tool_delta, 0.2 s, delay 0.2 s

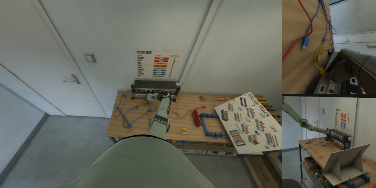R 104 871 660, -2 72 70, -100 1 -3, 0, tips 18 51 148, 22 63 151, 8 53 82, -13 50 73. Base. Head 2 51. Camera 944, 0 78 63, 100 0 0

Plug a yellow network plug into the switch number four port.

R498501503500500500500t504519490i504479489m500500500r500499501
